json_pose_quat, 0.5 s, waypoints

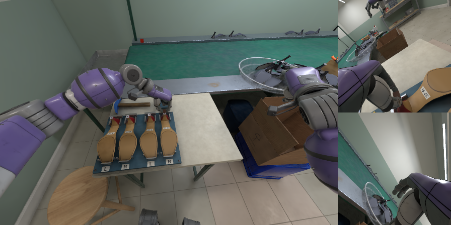R 585 -344 254, 55 -44 -71, 81 7 58, 68, tips 15 5 124, 23 88 125, 6 88 125, -10 41 66. L 535 96 101, -1 -5 -100, -31 95 -4, 4, tips 15 -32 124, 16 -59 126, 6 -44 68, -10 -41 61. Base. Head 10 50. Camera 188 13 509, 63 11 -77, 17 -98 0
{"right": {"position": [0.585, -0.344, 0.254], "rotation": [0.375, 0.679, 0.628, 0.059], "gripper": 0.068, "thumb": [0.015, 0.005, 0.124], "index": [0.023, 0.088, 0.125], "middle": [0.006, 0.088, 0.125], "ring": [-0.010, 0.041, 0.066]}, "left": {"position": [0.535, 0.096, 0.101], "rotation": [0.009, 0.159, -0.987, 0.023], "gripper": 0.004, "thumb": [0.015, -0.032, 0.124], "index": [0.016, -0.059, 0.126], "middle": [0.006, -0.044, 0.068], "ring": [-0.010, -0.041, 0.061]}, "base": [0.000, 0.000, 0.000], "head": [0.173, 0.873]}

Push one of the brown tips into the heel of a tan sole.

{"left": {"position": [0.536, 0.096, 0.094], "rotation": [0.009, 0.158, -0.987, 0.023], "gripper": 0.000, "thumb": [0.016, -0.039, 0.123], "index": [0.017, -0.053, 0.124], "middle": [0.006, -0.044, 0.069]}, "head": [0.172, 0.873]}
